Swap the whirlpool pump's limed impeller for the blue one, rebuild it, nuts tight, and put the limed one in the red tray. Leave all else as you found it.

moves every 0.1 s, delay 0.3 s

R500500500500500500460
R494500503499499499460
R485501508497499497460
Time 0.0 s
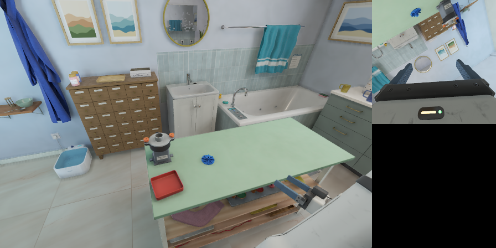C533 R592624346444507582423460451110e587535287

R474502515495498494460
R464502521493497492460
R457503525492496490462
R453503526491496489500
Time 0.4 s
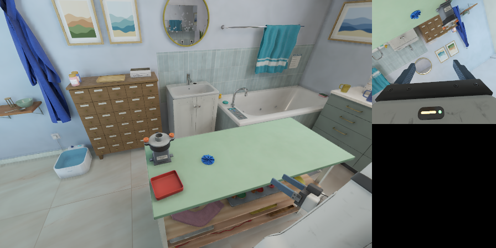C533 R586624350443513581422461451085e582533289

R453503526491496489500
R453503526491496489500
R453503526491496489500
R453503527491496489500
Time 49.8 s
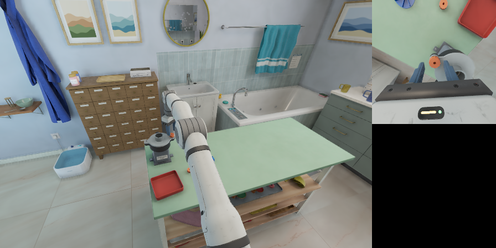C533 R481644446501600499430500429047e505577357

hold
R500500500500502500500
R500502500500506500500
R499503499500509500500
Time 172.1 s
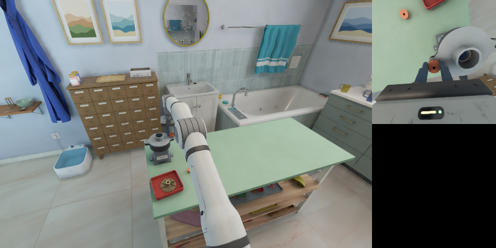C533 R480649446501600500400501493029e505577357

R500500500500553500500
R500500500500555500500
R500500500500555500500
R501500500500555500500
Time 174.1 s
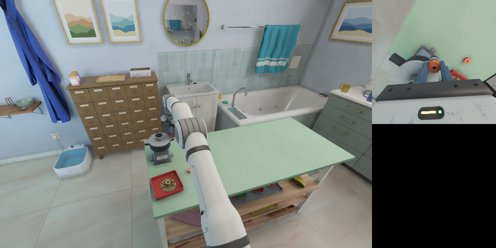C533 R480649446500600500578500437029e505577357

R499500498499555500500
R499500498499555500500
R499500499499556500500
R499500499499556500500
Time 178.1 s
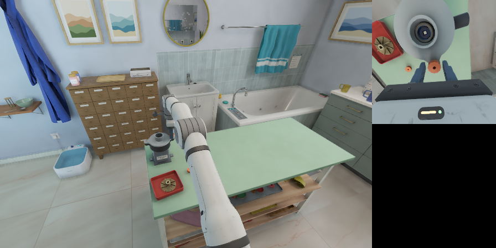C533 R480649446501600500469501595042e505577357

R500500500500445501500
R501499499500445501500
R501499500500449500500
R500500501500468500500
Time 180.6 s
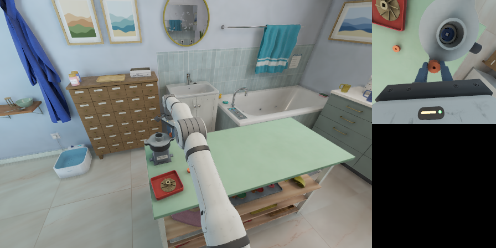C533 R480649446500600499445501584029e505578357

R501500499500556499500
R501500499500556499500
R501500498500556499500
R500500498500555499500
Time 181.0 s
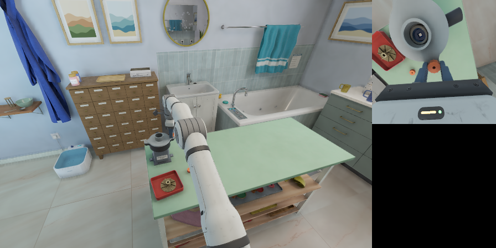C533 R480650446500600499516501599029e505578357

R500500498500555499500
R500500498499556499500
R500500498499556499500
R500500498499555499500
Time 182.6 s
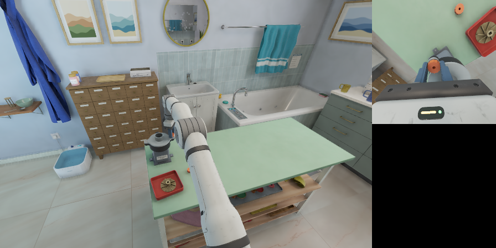C533 R480650446501600500455500411029e505577357

R499500499500511500500
hold
hold
R499500499500500500513
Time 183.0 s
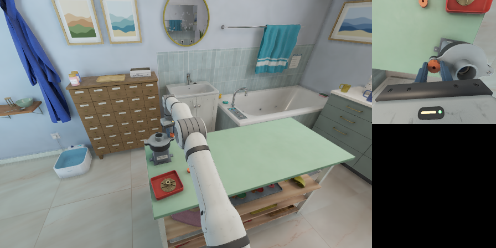C533 R480650446501600500412501452029e504577357

hold
hold
R500499500
hold
hold
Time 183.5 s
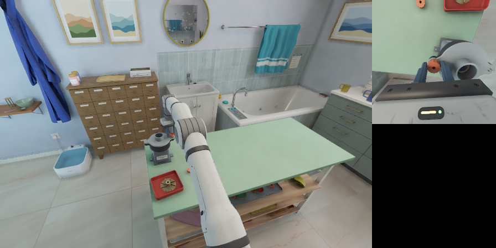C533 R480650446501600500412501453037e505577357

R500500500500487500500
R500500500500465500500
R500500500500450500500
R500499499500445500500
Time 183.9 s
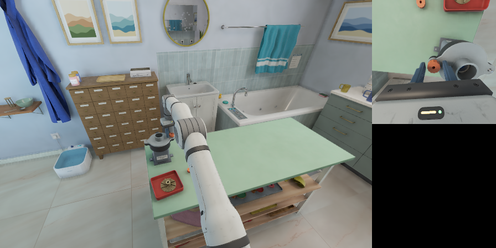C533 R480650446501600500413501450042e505577357

R500499499499445500500
R500500500499445500500
R500501500500445501500
R500499500500445501500
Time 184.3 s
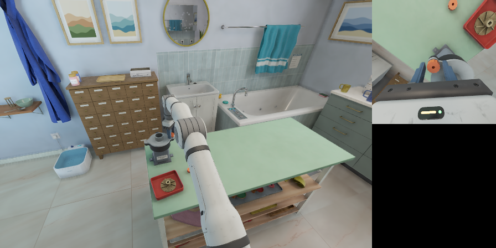C533 R480649446501600500470500405042e505577357

R501498499500445500500
R500500500500444500500
R500500500499444500500
R500500499499445500500
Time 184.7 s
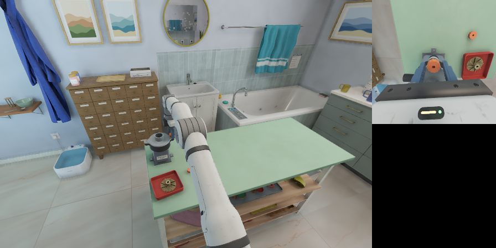C533 R480650446501600500559500419042e505577357

R500500500500445500500
R500499500500445500500
R500499500500445500500
R500500500500445500500
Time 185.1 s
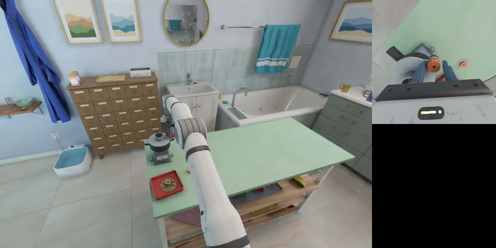C533 R480650446501600499598499479042e505578357

R500500500500445500500
R500500500500445500500
R500500500500444500500
R500499499500444500500
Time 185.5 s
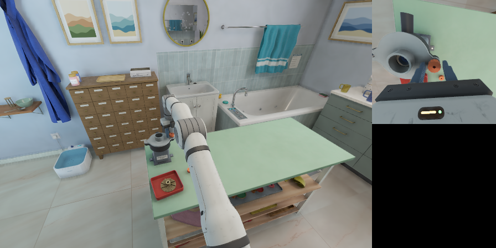C533 R480650446501600500575500567042e505578357

R500499499500445500500
R500500500500445500500
R500500500499445500500
R501500500499445500500
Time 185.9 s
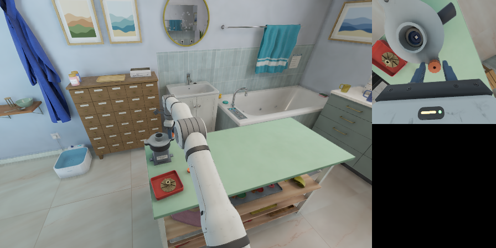C533 R480650446501600500511500599042e505577357

R501499500500445500500
R500499499500445500500
R499500500500445501500
R500500500500445501500
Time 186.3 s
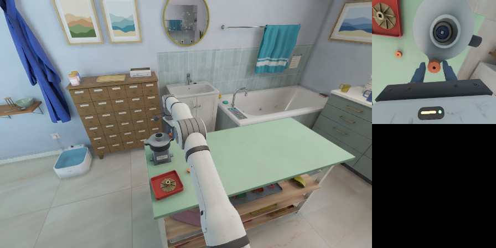C533 R480650446501600499426501568042e505578357

R501500500500457500500
R500499500500479500500
hold
hold
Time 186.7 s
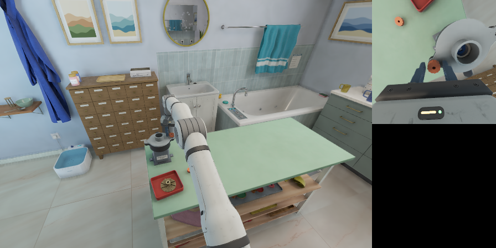C533 R480650446501600499400501498042e505577357

hold
R500500499500500500492
hold
hold
R500499500500500500492
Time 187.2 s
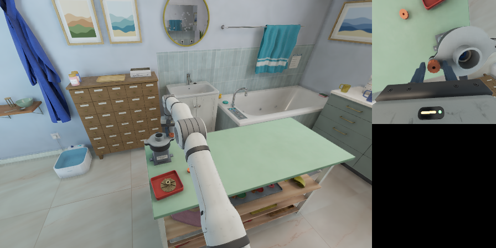C533 R480650446501600499400501493042e505578357

hold
R500499500500500500492
hold
R500499500500500500492
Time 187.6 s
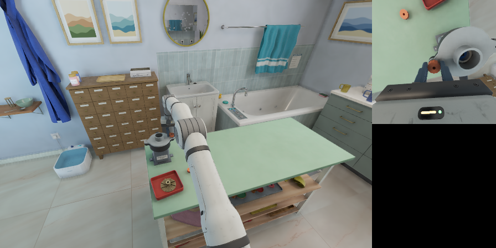C533 R480650446501600499400501493030e505578357

R500499500500513500500
R500499500500535500500
R500499500500550500500
R500499500501554500500
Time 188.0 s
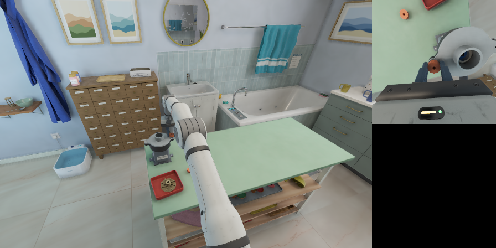C533 R480650446501600499400501500029e505578357

R500499500501555499500
R501499500500556499500
R501499500500556499500
R501499499500555499500
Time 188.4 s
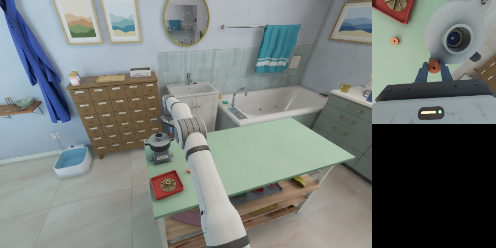C533 R480650446500600499430501571029e505578357

R501499499500555499500
R501499499500555499500
R501499499500555499500
R501499498500555499500
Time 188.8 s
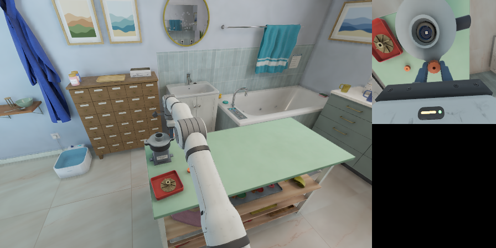C533 R480650446500600499495501600029e505578357

R501499498500555499500
R501499498500555499500
R501499498499556499500
R500499498499556499500
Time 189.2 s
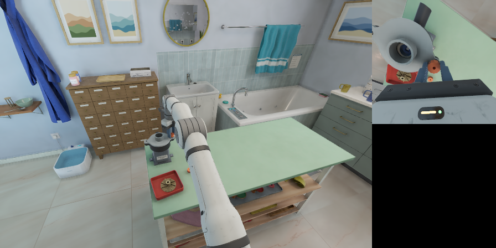C533 R480650446500600500571500571029e505577357

R500499497499555499500
R500499497499555499500
R500499497499555499500
R499499497499555500500
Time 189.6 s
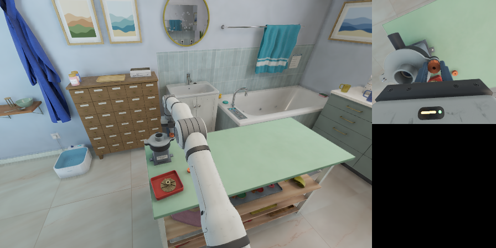C533 R480650446500600500600500494029e505577357

R499499498499555500500
R499499498499555500500
R499499498499555500500
R499499498499556500500
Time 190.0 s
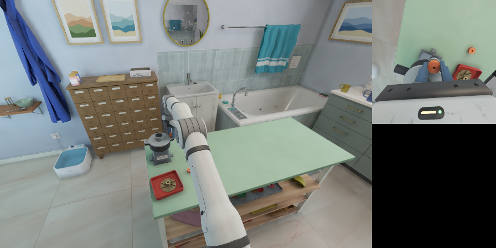C533 R480650446501600500563500422029e505577357

R499499498500556500500
R498499499500555500500
R499499499500555500500
R499499499500555500500
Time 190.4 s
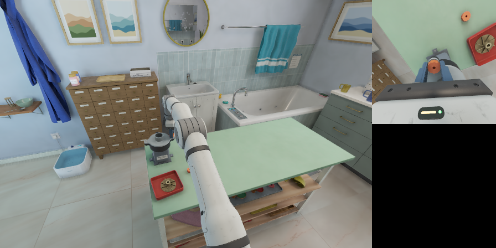C533 R480650446501600500484500401029e505577357

R499499499500543500500
R499499500500521500500
hold
hold
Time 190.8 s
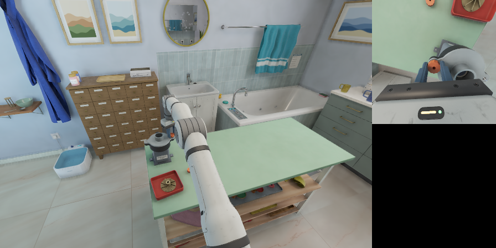C533 R480650446501600500415501448029e505577357

R499499500500499500513
hold
hold
hold
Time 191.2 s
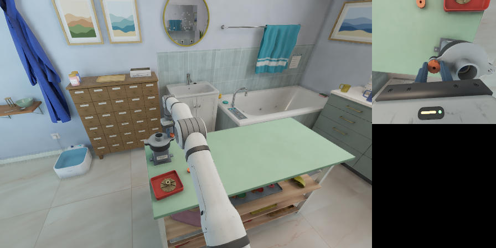C533 R480650446501600499412501452029e505578357

R501500500500496500500
R500500500500477500500
R500500499500456500500
R500500499500447500500
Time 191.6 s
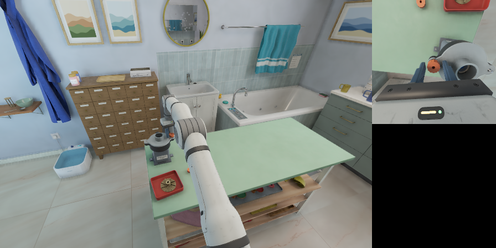C533 R480650446501600499413501451042e504578357

R500499500500445500500
R500499500499445500500
R500500500499445500500
R500500500500445501500
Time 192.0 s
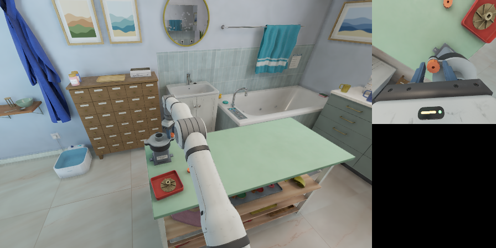C533 R480650446501600500460500409042e504577357

R501500499500445501500
R501499499500445500500
R500500500500444500500
R499500500500444500500
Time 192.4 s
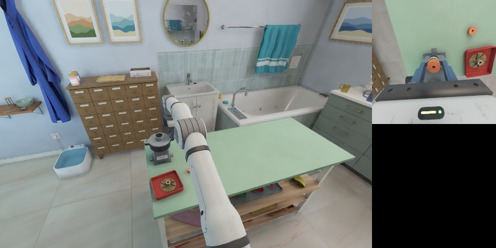C533 R480650446500600500541500409042e505578357

R500500500499445500500
R500499499500445500500
R500500500500445500500
R500499500500445500500
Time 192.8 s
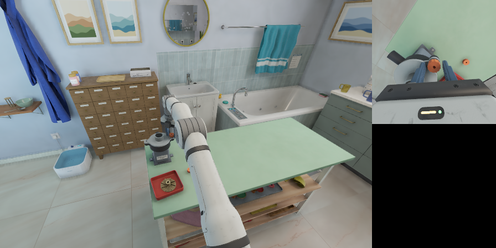C533 R480650446500600500595499469042e505577357

R500500500500445500500
R501499500500445500500
R501499499500445500500
R500500500500444500500
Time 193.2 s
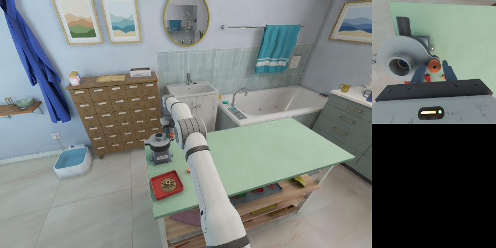C533 R480650446501600499587500550042e505578357

R500500500500444500500
R500500500500445500500
R500499500500445500500
R500499499500445500500
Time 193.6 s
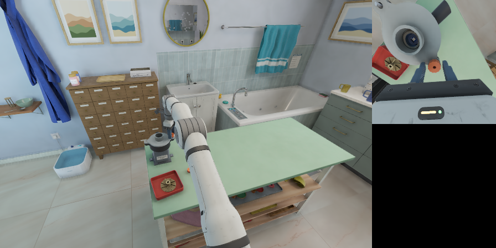C533 R480650446501600500521500598042e505577357

R500500499500445500500
R500500500500445500500
R500500500500445500500
R500500500500445500500
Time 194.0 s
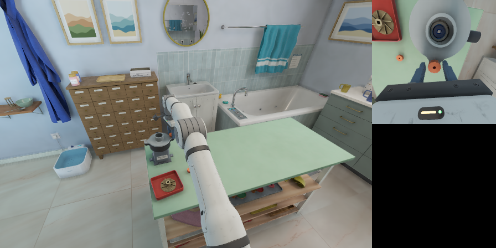C533 R480650446501600500442501581042e505577357

R500499500500448500500
R500499500500468500500
R500500500500489500500
hold
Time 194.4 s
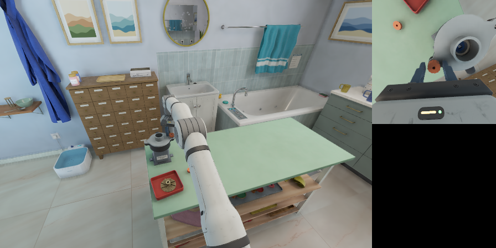C533 R480650446501600500400501503042e505577357

hold
R500499499500500500492
hold
hold
R500500500
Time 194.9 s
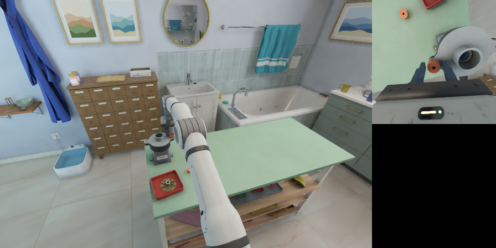C533 R480650446501600500400501493042e505577357

R500500500500500500492
hold
R500500500500500500492
hold
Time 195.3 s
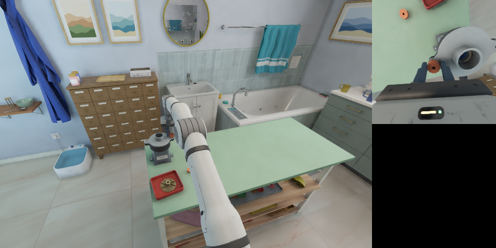C533 R480650446501600500400501493029e504577357

R500500500500504500492
R500500500500523500500
R500500500500544500500
R500500500500554500500
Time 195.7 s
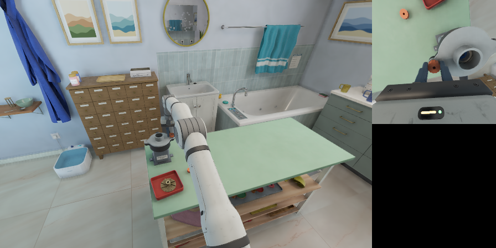C533 R480650446501600500400501494029e505577357

R500500500500555500500
R500500500500555500500
R500500500500555500500
R501500499500555500500
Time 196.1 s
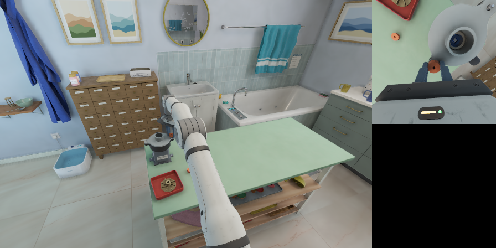C533 R480650446501600499417501555029e505578357

R501500499500556500500
R501500499500556499500
R501500499500555499500
R501500499500555499500
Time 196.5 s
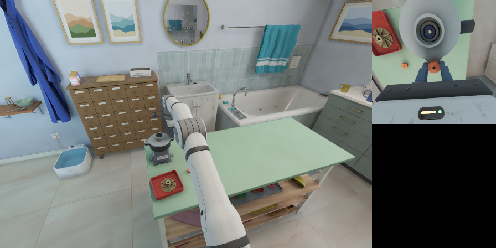C533 R480650446500600499485501599029e505578357

R501500498500555499500
R501500498500555499500
R501500498500556499500
R500500498500556499500
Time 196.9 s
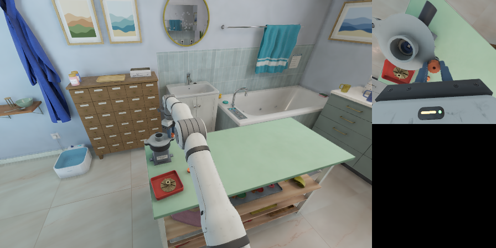C533 R480650446500600499571501571029e505578357

R500500498500555499500
R500500498500555499500
R500500498499556499500
R500500498499557499500
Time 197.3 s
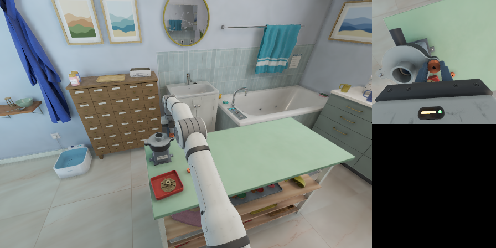C533 R480650446500600500600500495029e505578357

R499500498499557499500
R499500498499558499500
R499500498500559500500
R500500499500560500500
